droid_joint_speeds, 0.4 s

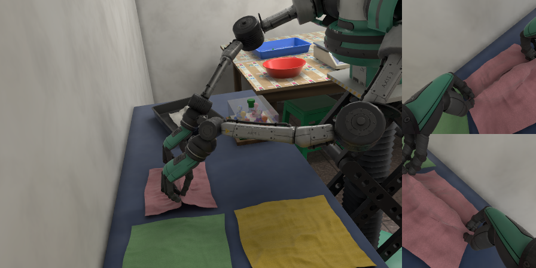R joints 77 15 -111 59 50 -35 67, 614 -37 16, 0 5 -100, 99 15 1, 1, tips 15 40 123, 20 54 125, 4 59 126, -12 51 122, -27 53 109. L joints 40 24 -41 74 24 -57 30, 615 163 52, 1 -3 -100, -100 5 -1, 1, tips 15 -40 123, 21 -53 125, 4 -59 124, -12 -52 122, -28 -54 109. Torso joints 322. Base. Camera 581 946 608, -5 -90 -44, -99 11 -11

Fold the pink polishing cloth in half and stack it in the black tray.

[0.05, 0.05, 0.02, 0.11, 0.00, -0.06, 0.01, 1.00, 0.002, 0.004, 0.000, 0.000, 0.000, 0.000, 0.000, -0.004, 0.000, 0.000, -0.004, 0.000, -0.002, -0.002, 0.000, 0.01, 0.02, 0.01, 0.06, 0.02, -0.06, 0.00, 0.99, 0.000, 0.000, 0.000, 0.000, 0.000, 0.000, 0.000, 0.000, 0.000, 0.000, 0.000, 0.000, 0.000, 0.000, 0.000, 0.000, 0.000, 0.000, 0.000]
